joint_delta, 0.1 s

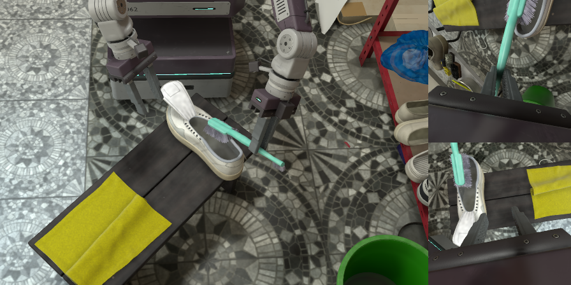R joints -6 21 108 31 32 113, 502 -69 206, 36 31 -88, 74 -66 7, 50. L joints 8 42 70 27 44 4, 643 182 215, 47 -26 -84, -35 82 -45, 14. Torso joints 73. Camera 1273 -50 1332, -50 10 -86, 8 99 7

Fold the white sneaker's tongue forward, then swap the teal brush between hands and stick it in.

L500505506508492487486
